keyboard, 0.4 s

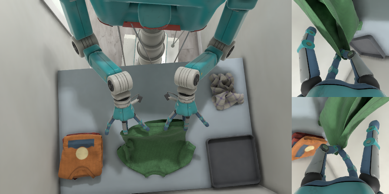R -77 929 -13, 6 62 -78, 5 -78 -62, 0, tips 0 -8 120, 84 0 118, 0 3 117, -75 0 122. L 154 927 4, 6 62 -78, -4 78 62, 0, tips 0 3 124, 76 0 121, 0 -3 127, -85 0 118. Base. Camera 1932, 0 99 13, 100 0 0

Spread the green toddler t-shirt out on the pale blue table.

R> a4 f43 w50 i7 L> a3 f42 w49 i7
